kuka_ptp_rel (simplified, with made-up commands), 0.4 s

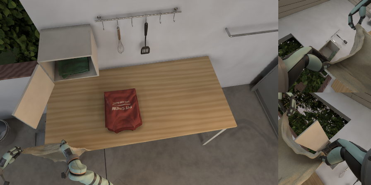R joints 20 21 -19 134 34 -79 42, 453 -89 1243, 59 26 -77, 70 32 64, 0, tips 13 35 103, 19 46 105, 7 45 105. L joints 64 83 -79 134 155 39 -86, 452 155 1242, 55 -36 -75, -64 40 -66, 0, tips 14 -37 103, 19 -45 105, 3 -45 105. Torso joints 452. Base. Camera 151 -459 2335, 46 -7 -89, -15 -99 0

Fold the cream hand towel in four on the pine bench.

R: PTP_REL {A1 9.15, A2 8.38, A3 6.62, A4 -0.82, A5 18.59, A6 -5.36, A7 2.98}
L: PTP_REL {A1 34.90, A2 -2.24, A3 -26.56, A4 1.91, A5 8.15, A6 9.28, A7 5.21}
SET_torso({t1 -0.9})
